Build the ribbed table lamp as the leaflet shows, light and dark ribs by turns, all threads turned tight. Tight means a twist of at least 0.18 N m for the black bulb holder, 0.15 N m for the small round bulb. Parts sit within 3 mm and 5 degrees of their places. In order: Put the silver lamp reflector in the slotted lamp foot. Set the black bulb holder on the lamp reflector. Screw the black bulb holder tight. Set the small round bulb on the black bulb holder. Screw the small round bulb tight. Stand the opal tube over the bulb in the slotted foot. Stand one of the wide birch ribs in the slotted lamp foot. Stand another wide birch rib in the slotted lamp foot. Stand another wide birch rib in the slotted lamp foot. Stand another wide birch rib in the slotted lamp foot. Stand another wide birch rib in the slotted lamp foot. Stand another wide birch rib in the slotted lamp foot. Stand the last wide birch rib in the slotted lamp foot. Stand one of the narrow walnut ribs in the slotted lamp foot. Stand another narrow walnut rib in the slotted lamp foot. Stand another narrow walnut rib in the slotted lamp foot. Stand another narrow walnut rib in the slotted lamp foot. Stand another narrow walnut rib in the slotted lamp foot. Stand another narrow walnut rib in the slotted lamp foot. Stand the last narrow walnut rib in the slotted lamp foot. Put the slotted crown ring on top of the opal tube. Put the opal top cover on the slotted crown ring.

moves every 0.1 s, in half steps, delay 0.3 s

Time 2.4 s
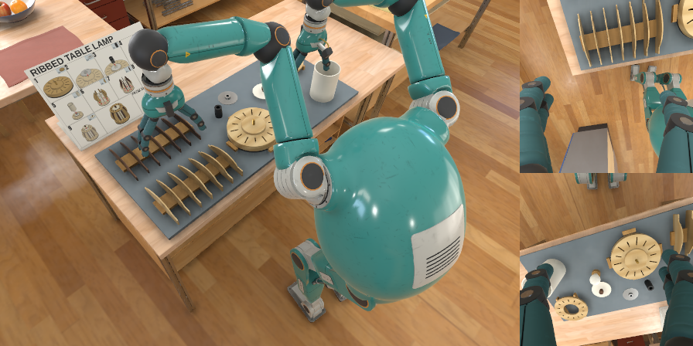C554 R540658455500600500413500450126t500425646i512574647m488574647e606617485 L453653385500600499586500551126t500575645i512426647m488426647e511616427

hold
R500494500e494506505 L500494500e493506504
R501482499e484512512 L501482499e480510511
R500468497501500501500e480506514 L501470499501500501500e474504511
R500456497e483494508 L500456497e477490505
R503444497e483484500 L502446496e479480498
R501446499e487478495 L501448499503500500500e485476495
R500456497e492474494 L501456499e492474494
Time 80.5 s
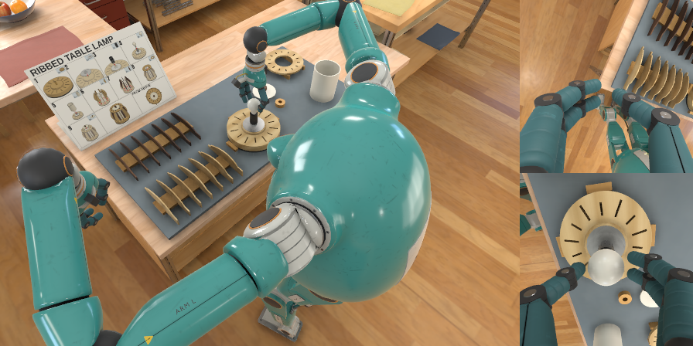C554 R502697466499600500421499561050t500466645i512533646m488533647e570634497 L416664342492596527541479589013t500515646i512486647m488486647e449634263

R499500502502382501500
R498500499499382502500
R500502500500384500500
R500498500502384501500
R500500500502384501500
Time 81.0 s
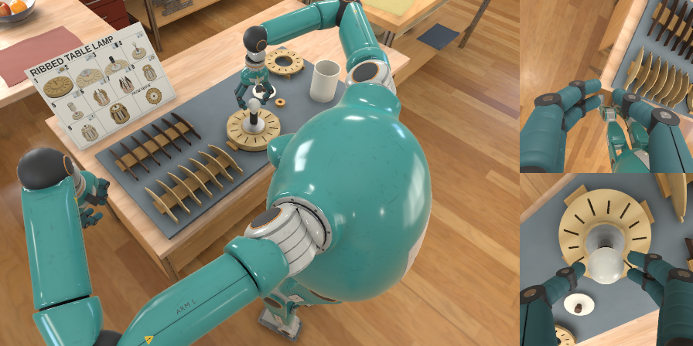C554 R502697466499600499410499456050t500466645i512533646m488533647e570634496 L416664342492596527541479589013t500515646i512486647m488486647e449634263

R500500500500384500500
R499500502500384500500e496496501
R498500499500384500500
R498500499501384503500
R500498500501382503500
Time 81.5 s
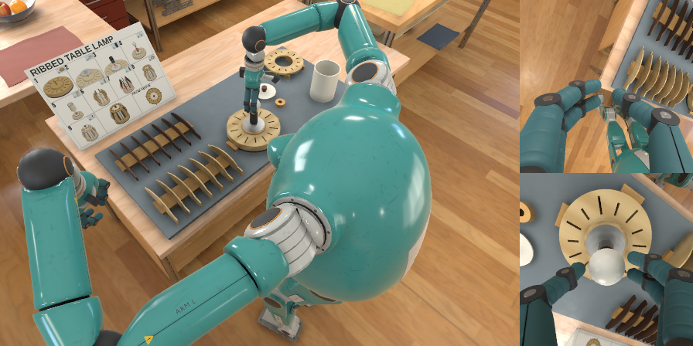C554 R502697466501600499499499400050t500466645i512533646m488533647e569634496 L416664342492596527541479589013t500515646i512486647m488486647e449634263

R500500500500384500500
R498500499500384500500e496498499
R500500500502392501500t500504500i500496500m500496500
R500500500502434501500t500505500m500495500
R501502498500482500500i500495500
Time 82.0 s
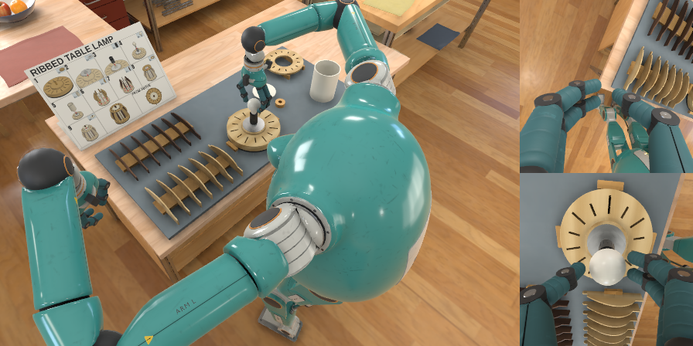C554 R502697466501600500594499465050t500466645i512533646m488533647e569635496 L416663343491596527541479589013t500515646i512486647m488486647e449634263

Rt500505500i500495500m500495500
R500500500t500505500i500495500m500495500
Rt500505500i500499500m500495500
Rt500502500i500499500m500498500
R500500500500508500500t500507498i500495499m500495499
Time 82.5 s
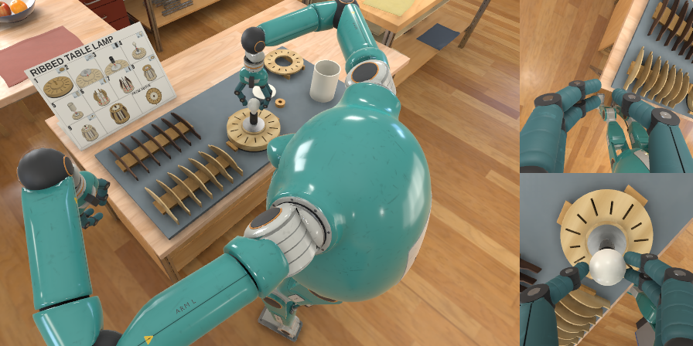C554 R502697466501600501598499482038t500472646i512528647m488528647e569635496 L416664342492596527541479589013t500515646i512486647m488486647e449634263

R500502500500550500500t500512496i500490497m500491497
R500502500498594499500t500517494i500486496m500486496
R500500500498612499500
R500500500500616500500t500517494i500486496m500486496e502494501
R500500500500616500500i500486497
R500500500498616499500
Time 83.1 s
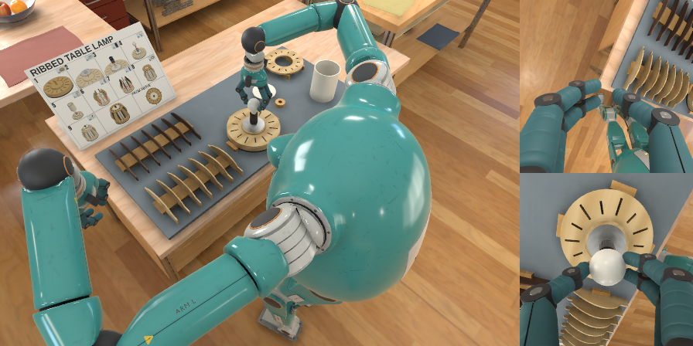C554 R502697466501600500579499438036t500474645i512527646m488527646e569635496 L416664343492596527541479589013t500515646i512486647m488486647e449634263

R500500500498616499500
R500500500498618499500
R498500499498618499500e500494500
R498502499501616498500
R498500499501616498500
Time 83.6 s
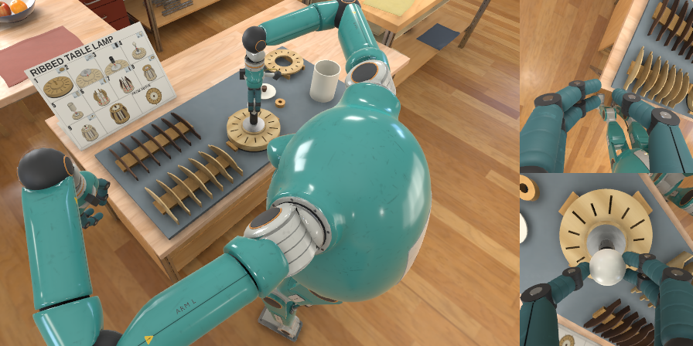C554 R503697466500600499480499402035t500474645i512526646m488526646e570635496 L416664343492596527541479589013t500515646i512486647m488486647e449634263

R498500499498616499500
R498502499500616500500
R498502499500618500500
R498500499500618500500e502494501
R498500499500616500500
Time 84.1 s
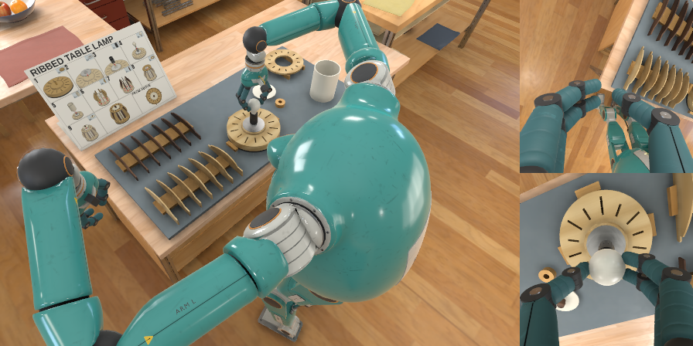C554 R503698466500600499401500486035t500473645i512526646m488526646e570634497 L416664342491596527541479589013t500515646i512486647m488486647e449634263

R498502499500616500500
R498502499498618499500
R497502501498618499500
R497502501500616500500
R497500501500616500500e496496499
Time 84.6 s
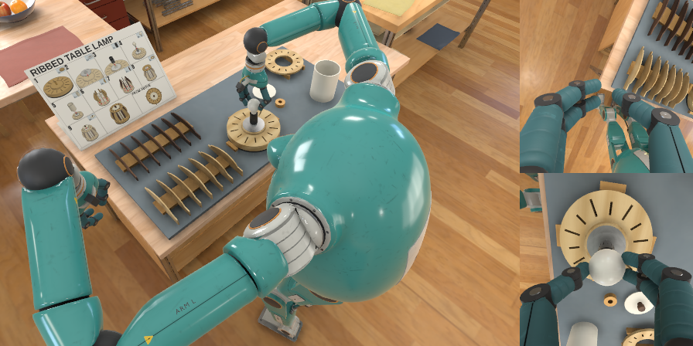C554 R503698466499600500435499576035t500473645i512526646m488526646e570634497 L416664342492596527541479589013t500515646i512486647m488486647e449634263

R497500501498618499500
R497502501498618499500
R497502501501608498500t500514496i500491497m500491498
R498500499501566498500t500505499i500497499m500497499
Rt500499500i500501500m500501500
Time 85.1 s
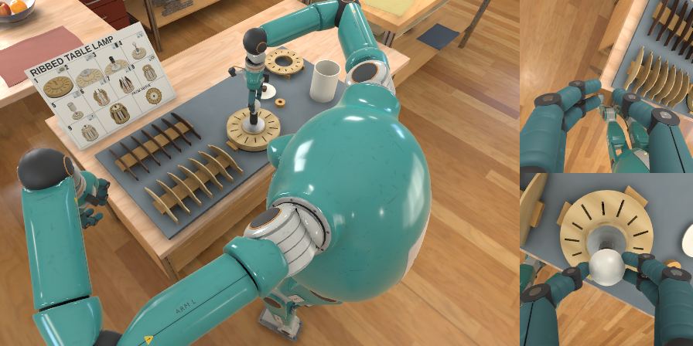C554 R502698466500600501540499592035t500473645i512526646m488526646e569634496 L416664342492596527541479589013t500515646i512486647m488486647e449634263

R499500502499500502500t500497500i500502500m500502500
R499502502499490502500t500496500i500503500m500502500
R500502500500452500500t500496500i500504500m500503500
R501500498500412500500t500495500i500505500m500505500
R502500501500394500500m500505500e503492499
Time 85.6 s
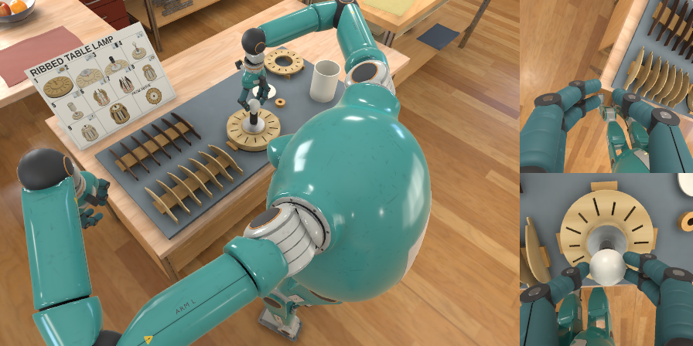C554 R502698466500600501570499571041t500470645i512528646m488529646e569635496 L416664342492596527541479589013t500515646i512486647m488486647e449634263

R502500501500392500500m500503500
R502500501502392501500
R500502500502392501500
R500500500500392500500
R502500501500392500500
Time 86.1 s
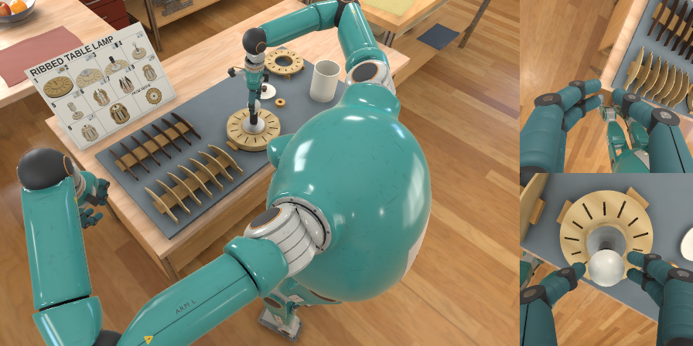C554 R502698466500600501493499600050t500466645i512533646m488533646e570634496 L416664342492596527541479589013t500515646i512486647m488486647e449634263

R502500501499392502500
R500500500499392502500e502494501
R499500502500392500500
R499500502502392501500
R500498500502392501500
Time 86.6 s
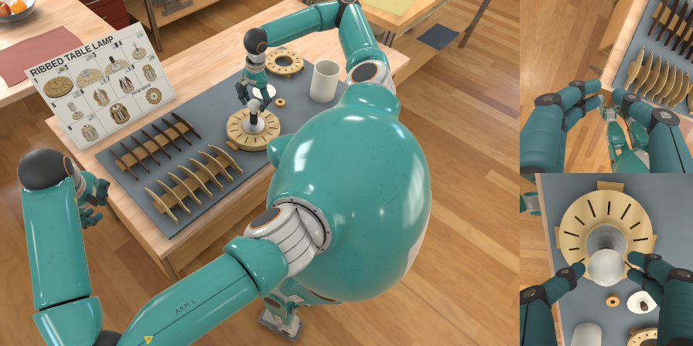C554 R503698466499600499407499536050t500466645i512533646m488533646e570634496 L416664342492596527541479589013t500515646i512486647m488486647e449634263

R500500500500390500500
R498500499500392500500
R500500500500400500500t500504500i500496500m500496500e498496499
R500500500500440500500i500495500
Rt500504500m500495500
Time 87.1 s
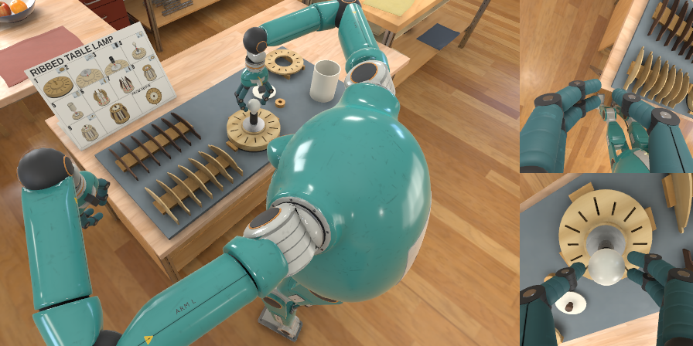C554 R502698466500600499416499446050t500466645i512533646m488533646e570635497 L416664342492596527541479589013t500515646i512486647m488486647e449634263

R500502500500500500500t500504500i500495500m500495500
Rt500504500i500495500m500495500
Rt500504500i500495500m500496500
Rt500499500i500501500m500495500
R500500500500508500500t500506499i500496499m500496499
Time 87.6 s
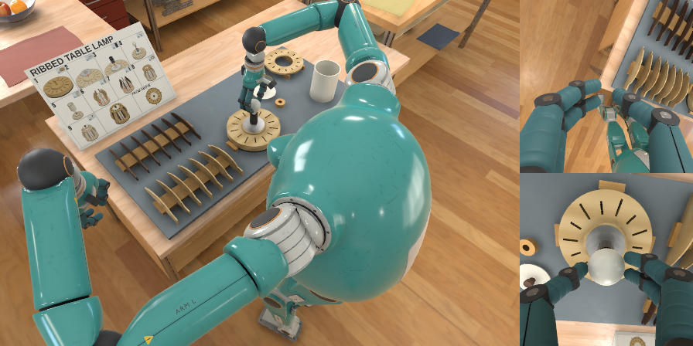C554 R502698466500600499440499420040t500470645i512528646m488528646e570634496 L416664342492596527541479589013t500515646i512486647m488486647e449634263

R500500500500542500500t500513497i500491498m500492498
R502502501500578500500t500516495i500488497m500490497
R500502500500596500500t500512497i500491498m500493498
R501500498498598499500t500513497i500489498m500491498
R501500498498598499500
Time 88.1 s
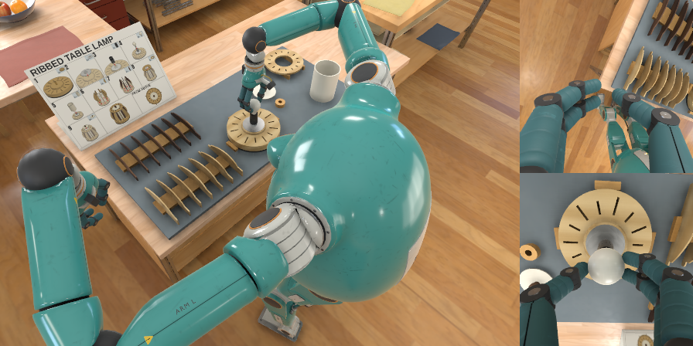C554 R502698466500600499424499435036t500472645i512526646m488525646e570634496 L416664342492596527541479589013t500515646i512486647m488486647e449634263

R499502497500598500500t500514496i500488497m500490497
R499502497500598500500t500515495m500489497e498494499
R499502497498598499500t500517494i500487496m500488497
R499502497498600499500t500518494i500486496
R498502499500596500500
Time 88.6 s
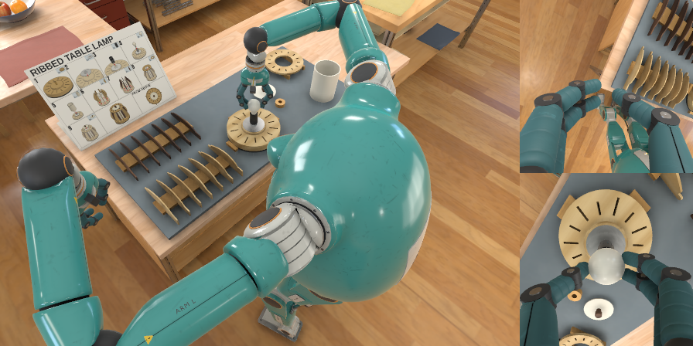C554 R503698466499600500403499523036t500472645i512526647m488525646e571634496 L416664343492596527541479589013t500515646i512486647m488486647e449634263

R498500499500576500500
R496500499498556499500m500488497
R496502499498548499500
R498502499500546500500
R498500499500546500500
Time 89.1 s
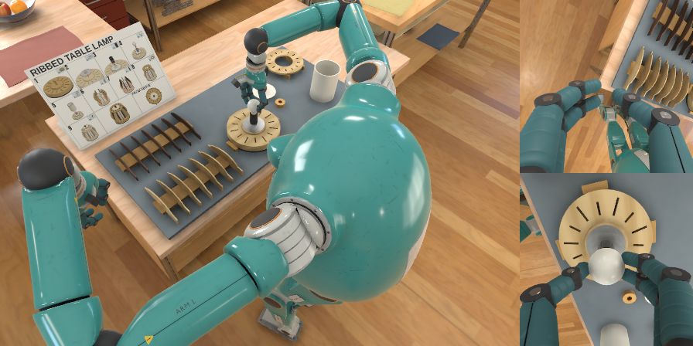C554 R503698466499600501455499589035t500473645i512525647m488525646e570634496 L416664342492596527541479589013t500515646i512486647m488486647e449634263

R496502499498546499500
R496502499498546499500
R496502501500546500500e496494501
R500502500501548498500m500486496
R502502501501546498500
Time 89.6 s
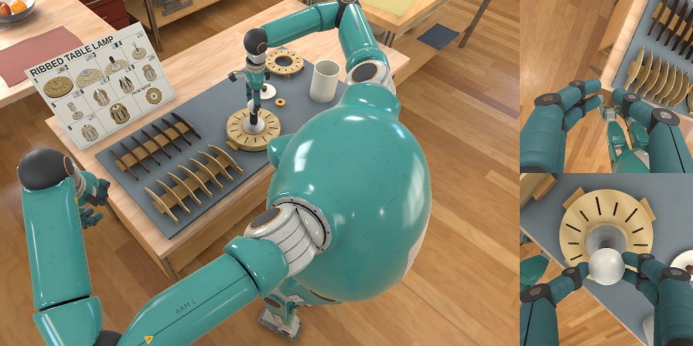C554 R502698466499600501496499600035t500473645i512525646m488526647e570635496 L416664342492596527541479589013t500515646i512486647m488486647e449634263

R504504501498528499500t500516495i500489496m500483495
R506504500
hold
R506504500501502498500
Rt500511497i500493498m500487497
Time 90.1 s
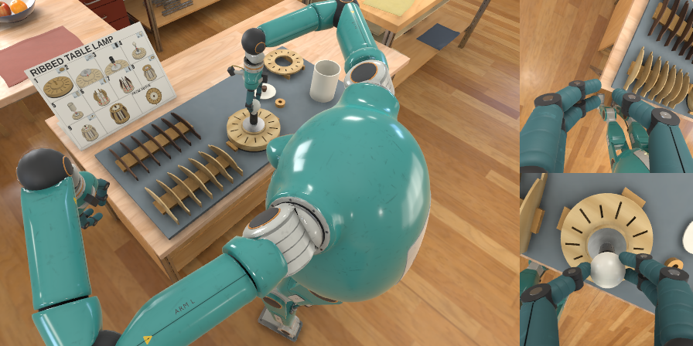C554 R501698466499600501525500597033t500474644i512522646m488527647e569634497 L415664342492596527541479589013t500515646i512486647m488486647e449634263

Rt500504499i500498499m500496499
R506502500t500499500i500501500m500501500
Rt500498500i500502500m500502500
R504502499t500497500i500503500m500503500
Rt500496500i500504500m500505500
Rt500492500i500511500m500506500
Ri500512501
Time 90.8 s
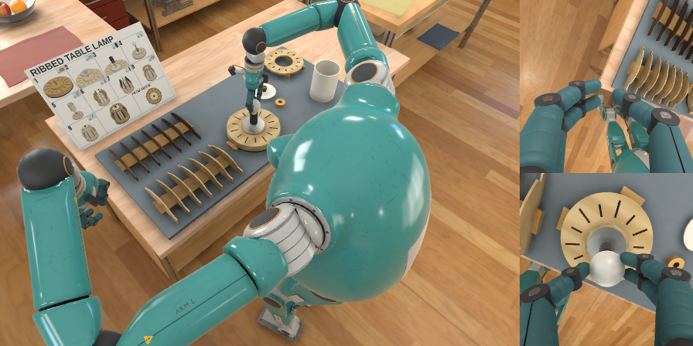C554 R502698466499600501526499597038t500472645i512525646m488529647e569634497 L416664343492596527541479589013t500515646i512486647m488486647e449634263

Rt500495501i500508501
R500490500i500502501
R500458500i500499500
R494430500492500504500t500494500i500505500m500507500
R477424499467504512500t500486500i500514500m500515500
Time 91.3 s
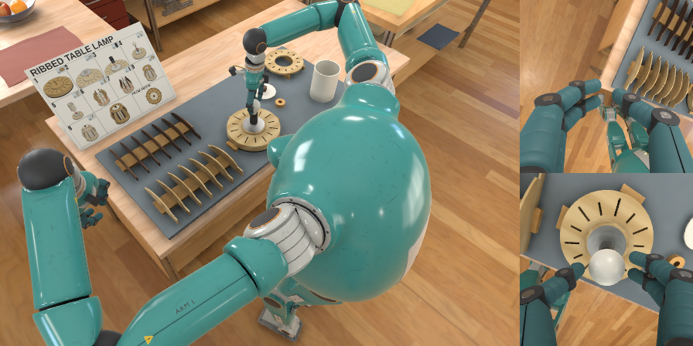C554 R502698466500600501526499597054t500464645i512536647m488534647e569634497 L416664342492596527541479589013t500515646i512486647m488486647e449634263

R473434510444508524500t500478500i500522500m500522500
R501452540438518534500t500474500i500526500m500526500
R540468570446526537500i500520500m500520500
R572484583470528526500i500512499m500512499
R586498583495522509500t500495499
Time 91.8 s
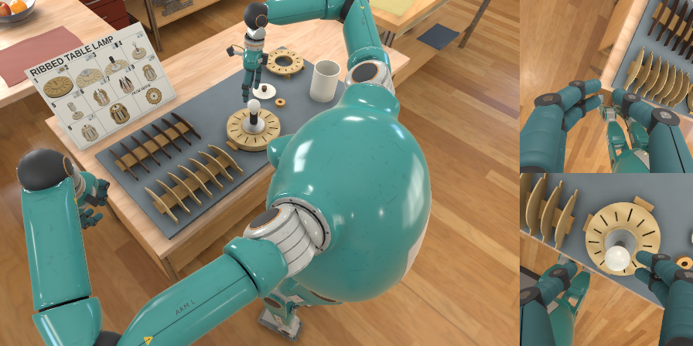C554 R498681467486595473528530591086t500448646i512551647m488551647e583627495 L415664342492596527541479589013t500515646i512486647m488486647e449634263

R588506579513510487500
R585508581520502473500
R583500586515502467500t500499500
R584494589507512466500
R591506581504526470500
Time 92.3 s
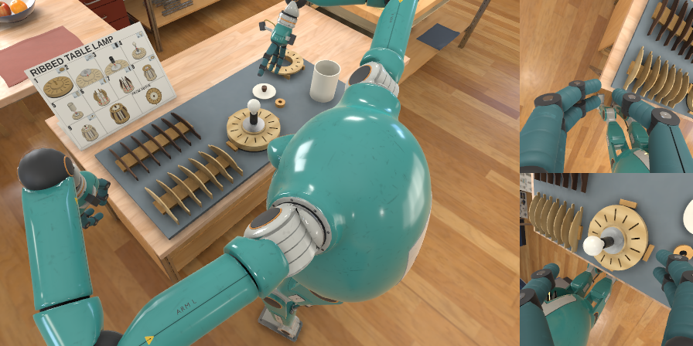C554 R519678488471590466540543581117t500432645i512567647m488567647e606614486 L416664342492596527541479589013t500515646i512486647m488486647e449634263

R598522568506538470500
R603536553509550473500
R606544543516558476500e533462464
R610538538524564478500e537452453
R603534534527562483500
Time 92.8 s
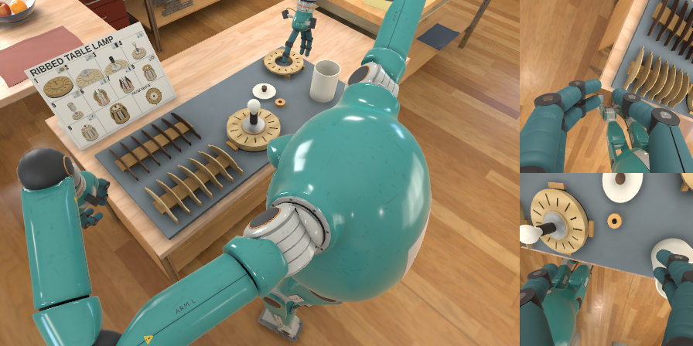C554 R544680510491597476568524570118t500431645i512567647m488567646e610608481 L416664343492596527541479589013t500515646i512486647m488486647e449634263

R580542524523548487500
R550546514516530490500
R523528508508514496500
R506508502
hold
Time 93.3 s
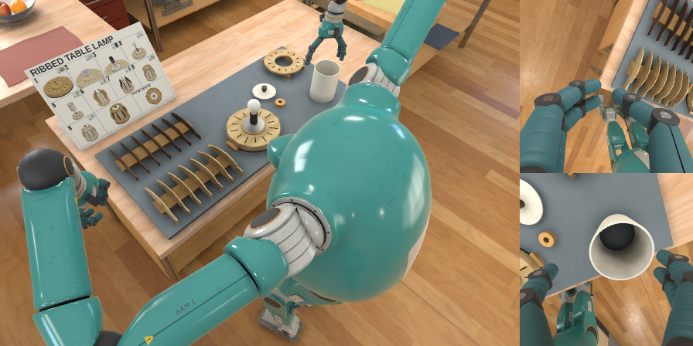C554 R571693519500600499597500526118t500431645i512567647m488567646e616599473 L416664342492596527541479589013t500515646i512486647m488486647e449634263

hold
R500516500
R500534500
R502540501
R503536499501500498500t500505500i500496500m500495500
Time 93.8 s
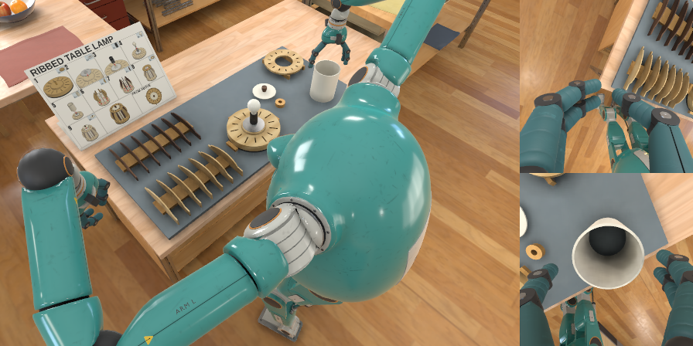C554 R572695520501600500597499524118t500431645i512567647m488567646e616599473 L416664342492596527541479589013t500515646i512486647m488486647e449634263

R501524498t500506500i500495500
R498512499i500495500m500495500
R500504500t500503500i500495500m500495500
Ri500495500m500495500
R500500500t500502500i500495500m500495500
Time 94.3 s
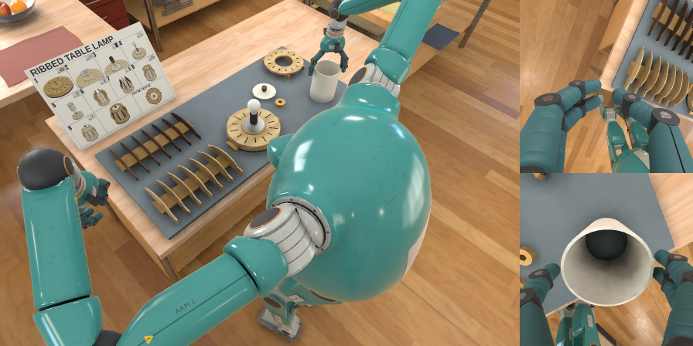C554 R573703519502600500597498524109t500436645i512563647m488562647e614602476 L416664342492596527541479589013t500515646i512486647m488486647e449634263

Rt500503500i500495500m500495500
Rt500503500i500495500m500495500
Rt500503500i500495500m500495500
Rt500504500i500495500m500494500
Rt500500499i500495500m500499500
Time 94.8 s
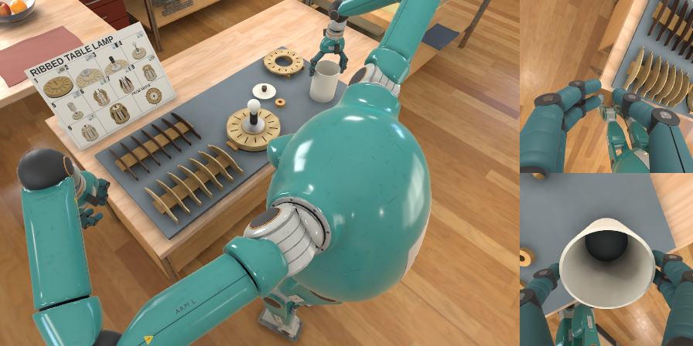C554 R573703519502600501597498524098t500440646i512556646m488555646e614602476 L416664342492596527541479589013t500515646i512486647m488486647e449634263

Rt500504501i500496501m500496501
Rt500510501i500493501m500493501
R500498500t500516502i500490501m500489501
R500492500t500515501
R496462499t500516501i500488500m500488500
R488432492499500502500i500487500m500487500
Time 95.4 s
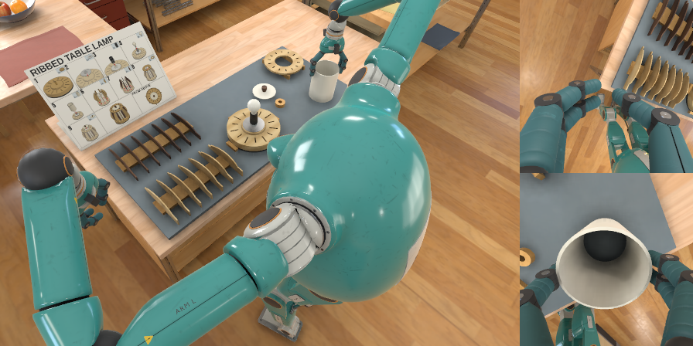C554 R573703519502600501597498524093t500442646i512553647m488552647e614602476 L416664342492596527541479589013t500515646i512486647m488486647e449634263

R454432468495500509500
R418444443489502513500
R406450433486500516500
R409448430486498518500
R414440428486494518500
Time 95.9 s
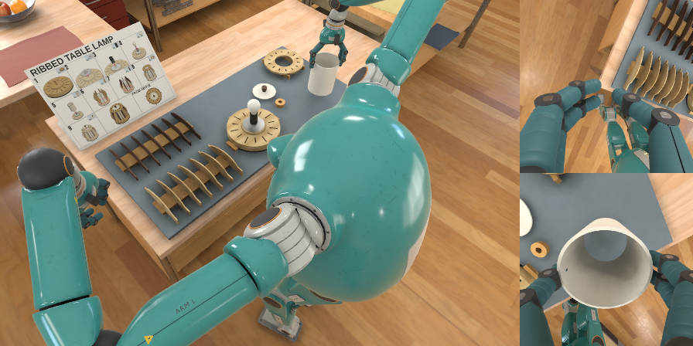C554 R565691514497600498597503524092t500443646i512552647m488552647e616598472 L416664342491596527541479589013t500515646i512486647m488486647e449634263

R415436426487488521500
R417434426489478520500
R416432430494468519500
R411436433501454517500
R409444432508442513500
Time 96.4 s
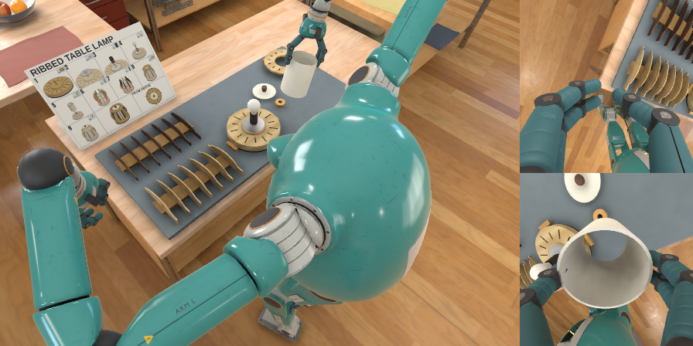C554 R540675494481597486593523529092t500443646i512552647m488552647e616599473 L416664342492596527541479589013t500515646i512486647m488486647e449634263

R414462436515436505500
R418478441522434497500e379596584
R423490445527434488500
R428502443534436480500
R441522449535446478500e344526512
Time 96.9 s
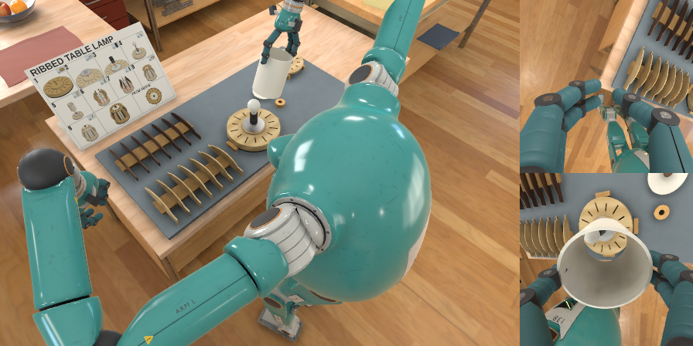C554 R516661476481597482564526572092t500443646i512552647m488552647e596618491 L416664342492596527541479589013t500515646i512486647m488486647e449634263

R468550470521470486500e422510500
R492576491506490494500e487520502
R504588501
R502588501
R499586497
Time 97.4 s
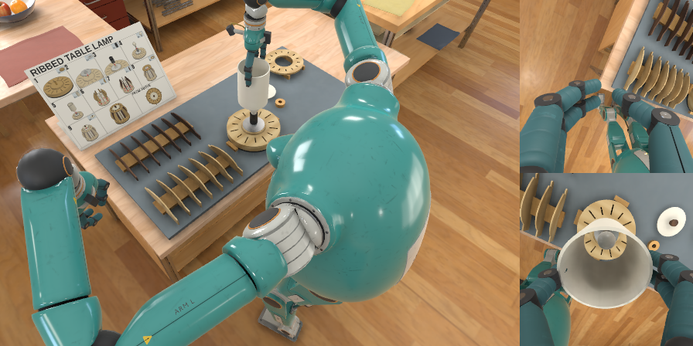C554 R502668466501600502528497596092t500443646i512552647m488552647e566628496 L415664342492596527541479589013t500515646i512486647m488486647e449634263

R501574498
R502540501
R502510501
hold
hold
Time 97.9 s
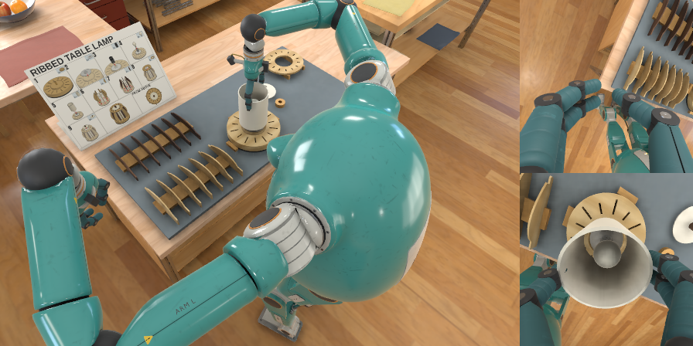C554 R502690466502600502527498596092t500443646i512552647m488552647e568637496 L415664342492596527541479589013t500515646i512486647m488486647e449634263

R499502502
R501506504499502502500
R503512503
R502514501
R500516500
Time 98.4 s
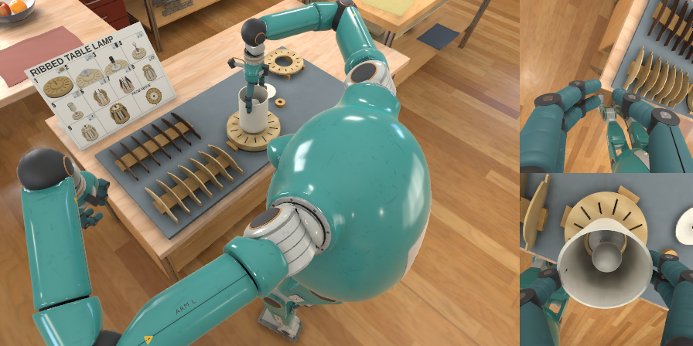C554 R502691466501600502527498596092t500443646i512552647m488552647e569637496 L416664342492596527541479589013t500515646i512486647m488486647e449634263

R500514500
R500508500
hold
hold
R500500500 L509534543498508487500
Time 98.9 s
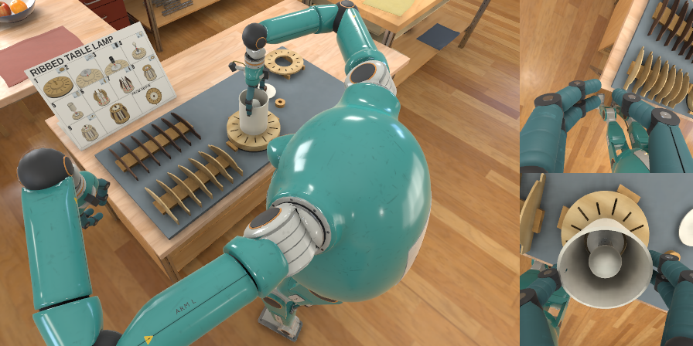C554 R503695466500600502528498596092t500443646i512552647m488552647e569639497 L416664343492596527541479589013t500515646i512486647m488486647e449634263

R500502500t500512500i500491500m500491500 L517568588496516473500
R497504501t500504500i500497500m500497500 L522582606490518472500
Rt500499500i500501500m500501500 L524582600484516478500
Rt500498500i500502500m500502500 L527586595478516489500
R502492501t500497500i500503500m500503500 L527592589473520498500e473522613
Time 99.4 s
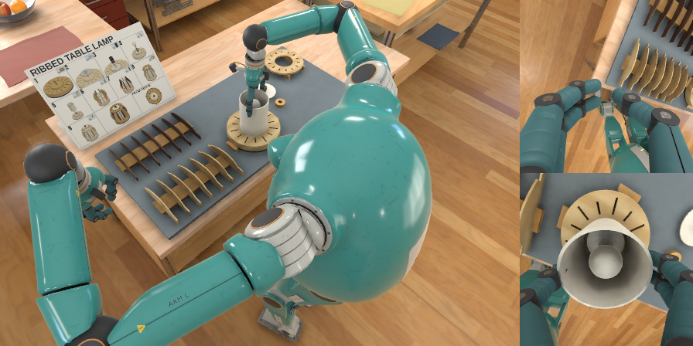C554 R503695466501600502528498596092t500443646i512553647m488552647e569639496 L418674355506597525544475586013t500515646i512486647m488486647e439645279

R500462500t500496500i500504500m500504500 L529598583468526506500e481508616
R499432502500492500500t500490500i500512500m500513500 L530602575467532517500e489504616
R499434508503460503500t500492500 L525600552470532522500
R499452515509428505500t500495500 L515588530477526520500
R498466518513412506500 L508554513488514511500
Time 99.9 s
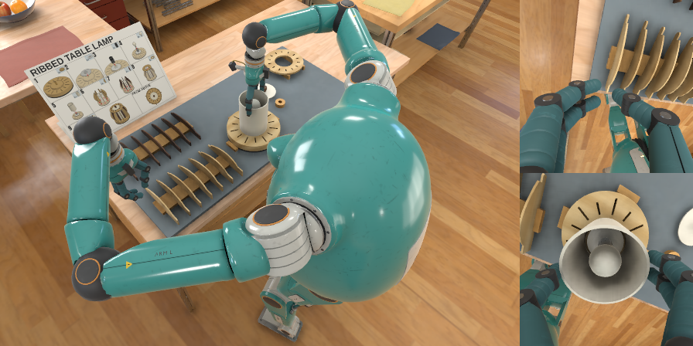C554 R502687467500600502526498597104t500437645i512558647m488558647e569635496 L427702381512599493563498577013t500515646i512486647m488486647e432652312

R498474518513406506500
R500478519514404502500i500501500
R500482519515404501500 L500500500502500501500
R498484518515402501500e521486499
R500486519517402499500t500505500i500496500m500496500e524484497
